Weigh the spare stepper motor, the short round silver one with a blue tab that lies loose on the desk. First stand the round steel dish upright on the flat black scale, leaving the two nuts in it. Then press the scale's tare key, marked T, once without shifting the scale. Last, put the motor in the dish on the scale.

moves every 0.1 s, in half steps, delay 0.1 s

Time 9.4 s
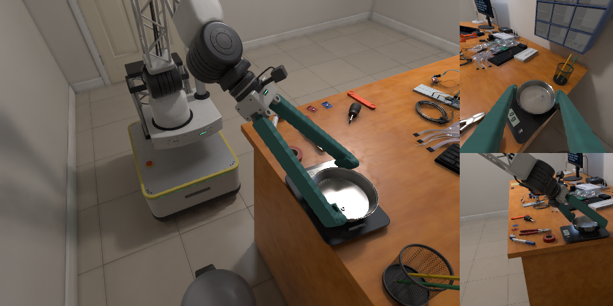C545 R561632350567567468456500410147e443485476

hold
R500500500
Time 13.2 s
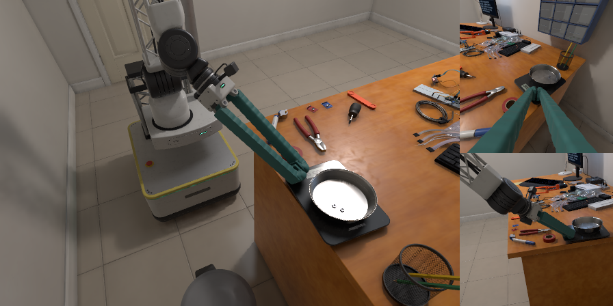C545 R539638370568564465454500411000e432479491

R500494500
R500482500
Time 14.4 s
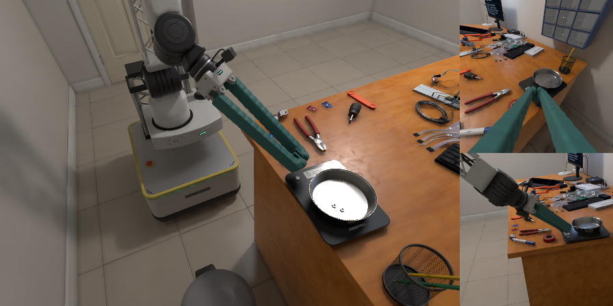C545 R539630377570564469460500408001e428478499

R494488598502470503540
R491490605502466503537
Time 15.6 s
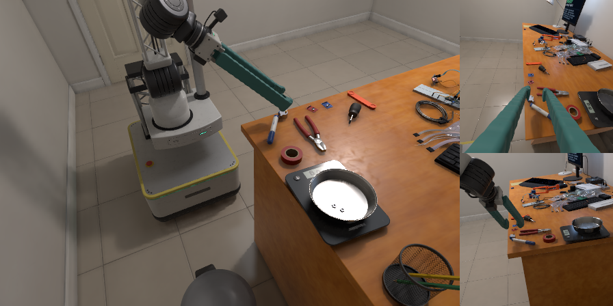C545 R536625441571569515522499402046e420475519

R504516524503494501500
R503510515
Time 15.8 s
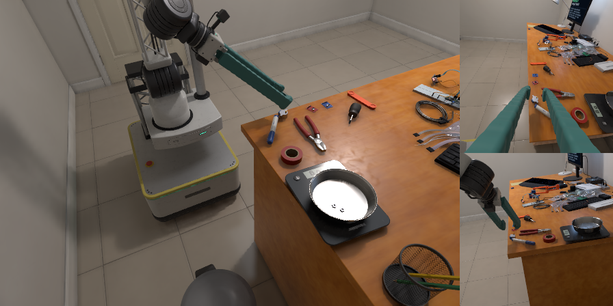C545 R537627444570569516524499403046e420475519

R502506506
R502504503
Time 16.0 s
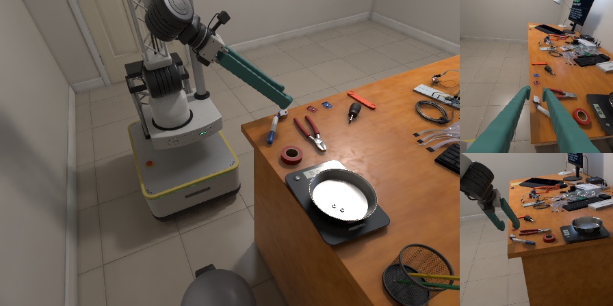C545 R537628445570569517524499403046e420475518

hold
hold
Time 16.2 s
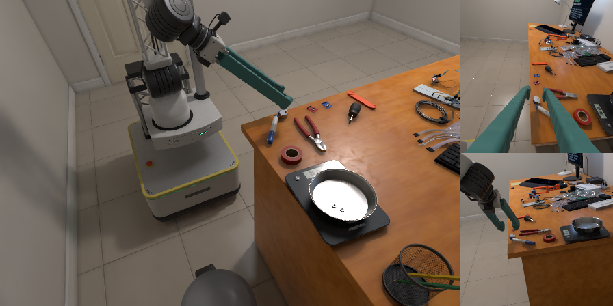C545 R537628445570569517524500403046e420475518

hold
R506516498500498500500
R512534497
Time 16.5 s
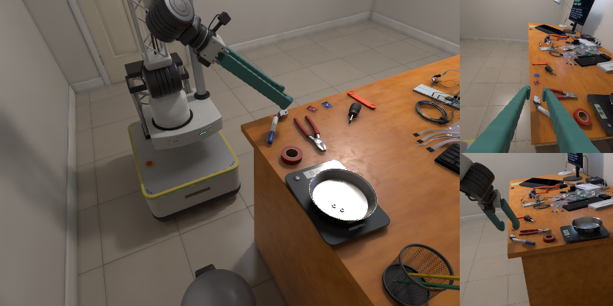C545 R537628445570569517524500403046e421475517

R514544495
R511542498
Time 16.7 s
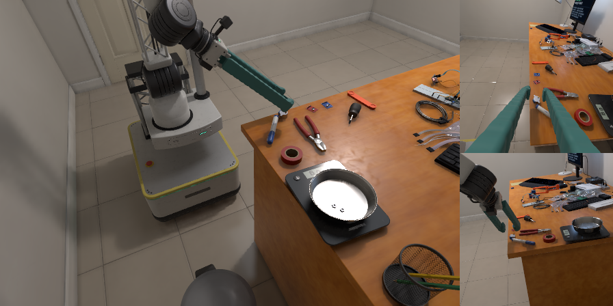C545 R539633444570569518525500403046e424476512

R506540498
R503534501
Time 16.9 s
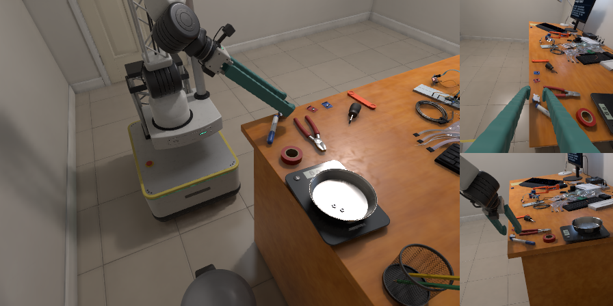C545 R540637444570569518525500403046e426476508

R501518502
hold
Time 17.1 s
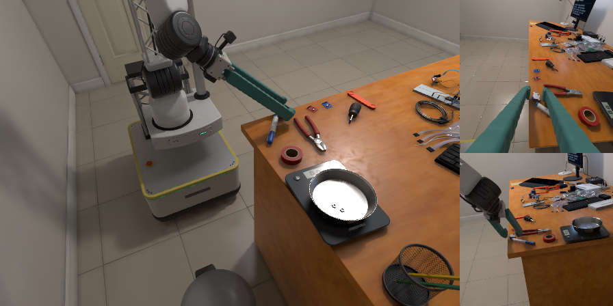C545 R540641444570569518525500403046e426476506

R500500500
R500500500499500503473
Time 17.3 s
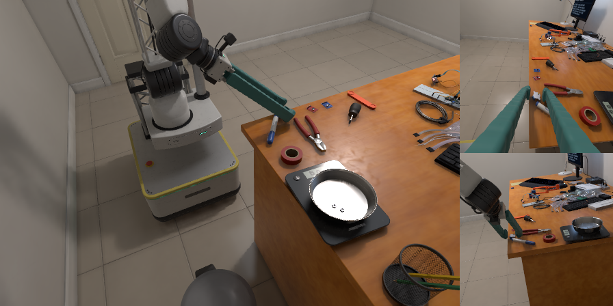C545 R540641444570569518525500403046e426476507

hold
R500500500500500500500
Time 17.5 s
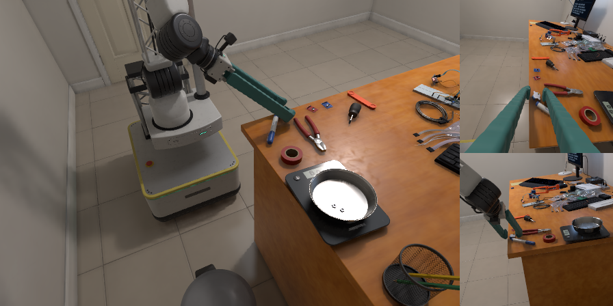C545 R540641444569570518525500403046e426476507

hold
hold
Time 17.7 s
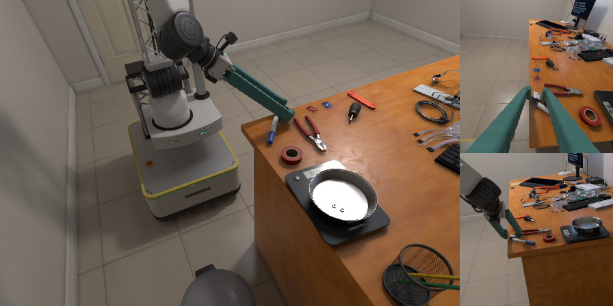C545 R540641444570570518525500403039e426476507

hold
hold
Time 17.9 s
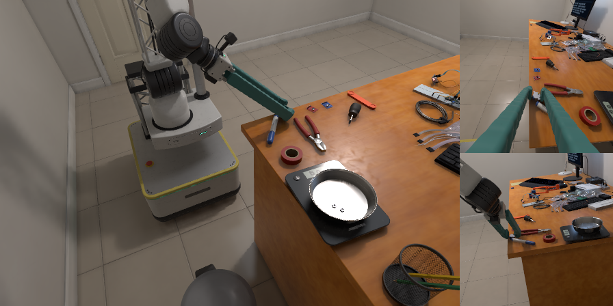C545 R540641444570569518525500403030e426476507

hold
hold
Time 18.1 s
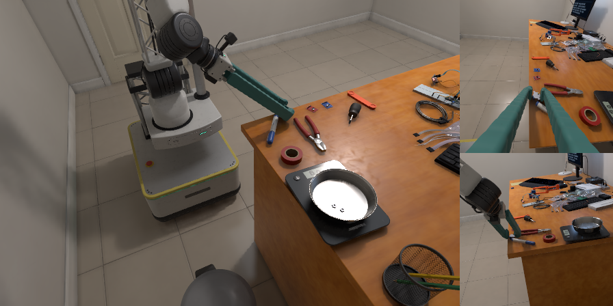C545 R540641444570569518525500403030e426476507

hold
R500480500500502500500
R501460497500506500500
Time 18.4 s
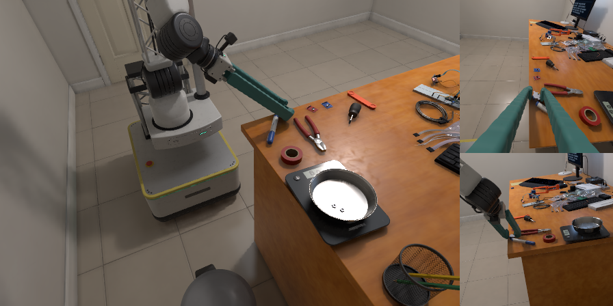C545 R540640444570569518524500403030e426476508

R502436489500512500500
R508426476500516500500
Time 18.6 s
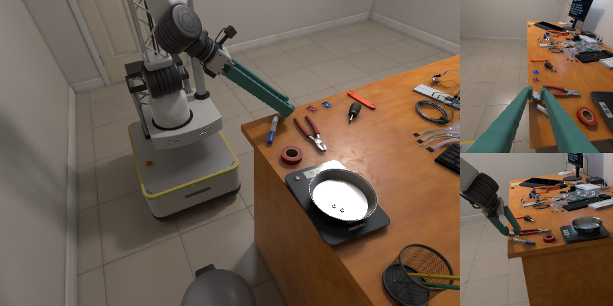C545 R540635444570570516522500402030e424476511

R515440444499518498500
R521464413499518498500
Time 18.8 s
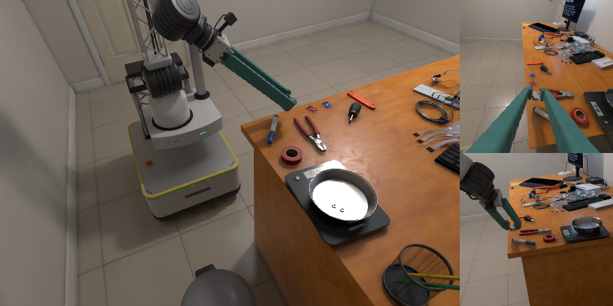C545 R541627440570570511516500401030e421475518

R527480397501518497500
R527486394499520498500
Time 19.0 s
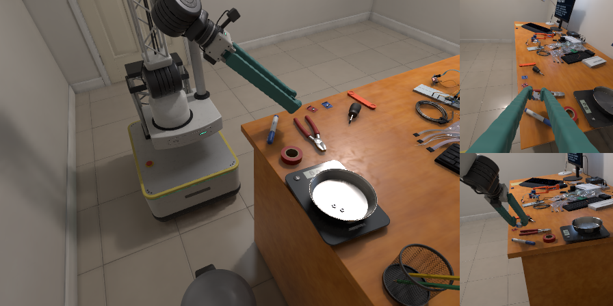C545 R544624427571570507509501400030e423475514

R527488394498522497500
R526486393496522498500
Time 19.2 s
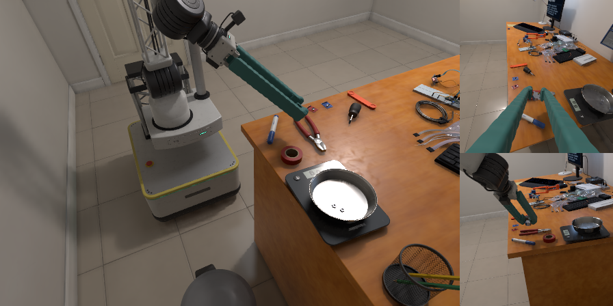C545 R547622416572570502502501400030e425476509

R526488393496520498500
R527488394497520499500
